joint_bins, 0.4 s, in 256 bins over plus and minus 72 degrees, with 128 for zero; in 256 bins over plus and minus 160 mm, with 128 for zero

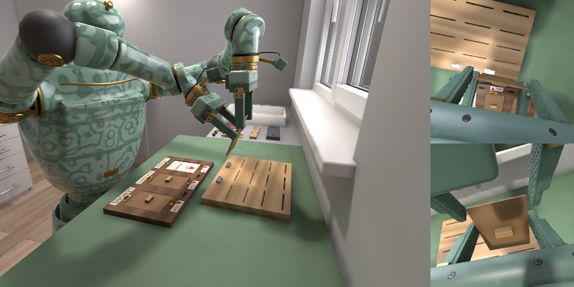R joints 137 2 -109 98 78 -75 117, 628 92 198, 79 21 -57, 26 -96 0, 75. L joints 122 13 -77 62 143 -139 118, 645 98 228, 7 1 -100, 27 -96 0, 86. Torso joints 145. Base. Camera 926 -443 377, -53 78 -34, 82 57 2

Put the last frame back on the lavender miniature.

128 128 128 128 128 128 128 167 132 127 127 124 132 126 128 199 128 128 128 128
